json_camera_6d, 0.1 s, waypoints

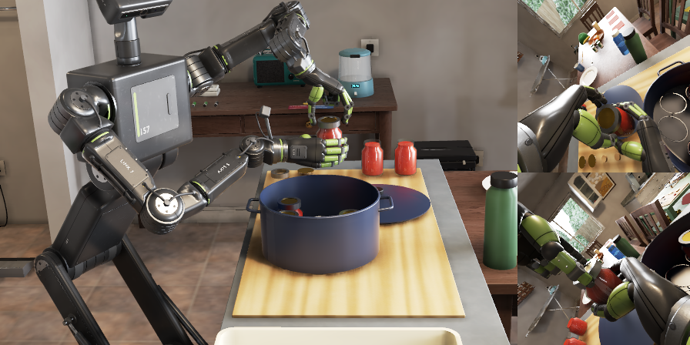R 193 -84 2068, 69 -19 69, 72 20 -67, 52, tips 15 13 124, 21 80 125, 4 80 125, -13 83 121, -28 84 109. L 179 -136 2036, 4 93 37, -99 8 -9, 64, tips 15 -7 124, 24 -86 126, 7 -87 125, -10 -40 66, -21 -39 60. Base. Camera 1634, -5 -94 -33
{"right": {"position": [0.193, -0.084, 2.068], "rotation": [0.008, -0.961, -0.275, 0.719, 0.197, -0.667], "gripper": 0.052, "thumb": [0.015, 0.013, 0.124], "index": [0.021, 0.080, 0.125], "middle": [0.004, 0.080, 0.125], "ring": [-0.013, 0.083, 0.121], "little": [-0.028, 0.084, 0.109]}, "left": {"position": [0.179, -0.136, 2.036], "rotation": [0.114, 0.368, -0.923, -0.993, 0.079, -0.091], "gripper": 0.064, "thumb": [0.015, -0.007, 0.124], "index": [0.024, -0.086, 0.126], "middle": [0.007, -0.087, 0.125], "ring": [-0.010, -0.040, 0.066], "little": [-0.021, -0.039, 0.060]}, "base": [0.000, 0.000, 0.000]}

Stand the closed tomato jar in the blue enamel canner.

{"right": {"position": [0.193, -0.085, 2.067], "rotation": [0.010, -0.962, -0.273, 0.719, 0.196, -0.666], "gripper": 0.037, "thumb": [0.016, 0.050, 0.114], "index": [0.021, 0.060, 0.122], "middle": [0.004, 0.071, 0.123], "ring": [-0.012, 0.077, 0.121], "little": [-0.026, 0.081, 0.109]}, "left": {"position": [0.179, -0.136, 2.037], "rotation": [0.697, 0.247, -0.673, -0.716, 0.290, -0.635], "gripper": 0.064, "thumb": [0.015, -0.007, 0.124], "index": [0.024, -0.087, 0.126], "middle": [0.007, -0.087, 0.125], "ring": [-0.010, -0.040, 0.066], "little": [-0.021, -0.039, 0.060]}, "base": [0.000, 0.000, 0.000]}
